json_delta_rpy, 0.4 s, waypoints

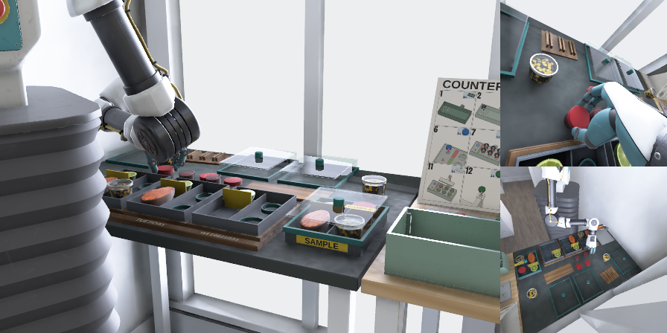R 300 -448 47, 1 0 -100, 1 -100 0, 37, tips 15 20 124, 25 74 126, 5 72 125, -10 43 56, -22 41 51. Base. Camera -942 86 439, 81 -51 -28, -54 -84 -2

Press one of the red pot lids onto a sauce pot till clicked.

{"arm": {"position": {"x": -0.9, "y": 0.9, "z": -14.9}, "grip": 0.23, "thumb": {"thumb_x": 5.0, "thumb_y": 47.4, "thumb_z": -22.2}, "index": {"index_x": -4.2, "index_y": -27.4, "index_z": -9.0}, "middle": {"middle_x": 0.3, "middle_y": -23.5, "middle_z": -9.7}, "ring": {"ring_x": -0.1, "ring_y": 0.2, "ring_z": -0.2}, "little": {"little_x": 0.4, "little_y": 0.0, "little_z": -0.1}}, "base": {"forward": -0.1, "left": 0.1, "turn_left": 0.0}}
